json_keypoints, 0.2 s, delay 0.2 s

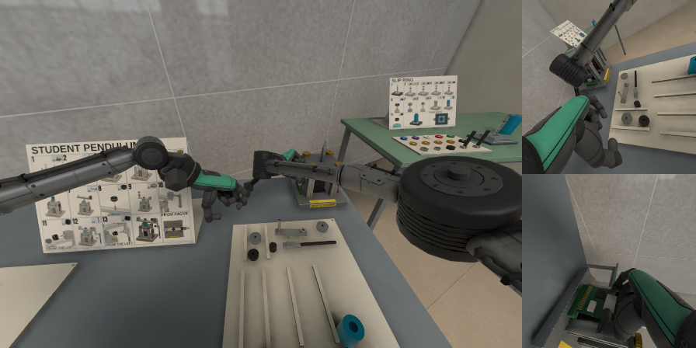R 721 -68 851, 20 -76 -62, 98 18 10, 16, tips 17 25 106, 17 68 108, 6 43 68, -10 42 60, -22 40 54. L 492 128 878, -12 -11 -99, -64 77 -1, 25, tips 17 -19 107, 17 -74 107, 7 -44 74, -10 -40 66, -21 -39 60. Base. Head 6 21. Camera 203 10 1209, 81 10 -57, 10 -99 -3
{"right": {"points": [696.8, 23.2, 925.3, 703.8, -71.0, 849.1, 738.7, -64.5, 852.7], "thumb": [17.3, 24.9, 106.4], "index": [17.1, 67.6, 108.0], "middle": [6.2, 43.5, 67.7], "ring": [-9.6, 41.7, 59.9], "little": [-21.5, 40.2, 54.3]}, "left": {"points": [507.4, 141.8, 996.1, 478.0, 145.6, 877.6, 506.7, 110.7, 878.0], "thumb": [16.9, -18.8, 106.7], "index": [16.7, -74.2, 107.4], "middle": [6.6, -43.7, 73.7], "ring": [-9.7, -39.9, 65.8], "little": [-21.5, -38.9, 59.8]}, "base": [0.0, 0.0, 0.000], "head": [0.107, 0.362]}

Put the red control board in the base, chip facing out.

{"right": {"points": [688.3, 24.6, 923.9, 695.9, -70.0, 848.7, 728.1, -64.1, 851.6], "thumb": [17.4, 26.0, 105.8], "index": [17.6, 64.4, 106.8], "middle": [6.2, 43.5, 67.4], "ring": [-9.7, 41.7, 59.9], "little": [-21.3, 40.2, 54.4]}, "left": {"points": [507.4, 141.7, 996.0, 478.1, 145.5, 877.5, 506.8, 110.7, 877.9], "thumb": [16.8, -18.7, 106.8], "index": [16.7, -74.2, 107.3], "middle": [6.6, -43.8, 73.8], "ring": [-9.7, -39.9, 65.9], "little": [-21.2, -39.1, 59.1]}, "base": [0.0, 0.1, 0.000]}
